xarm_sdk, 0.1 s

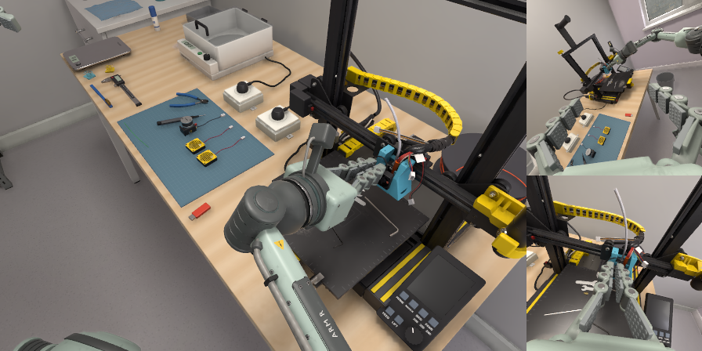R 546 -466 222, 79 -50 -35, -54 -84 1, 5. L 478 94 385, 2 -97 -25, -97 4 -25, 116. Camera 167 -421 599, 64 22 -74, 29 -96 -4
right.set_servo_cartesian([546.1, -465.7, 222.5, 178.2, -69.2, -30.7])
right.set_gripper_position(34)
left.set_servo_cartesian([477.9, 93.6, 385.0, -135.2, -69.3, -135.4])
left.set_gripper_position(850)

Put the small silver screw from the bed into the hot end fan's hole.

right.set_servo_cartesian([548.6, -467.2, 222.5, 178.2, -69.2, -30.7])
right.set_gripper_position(0)
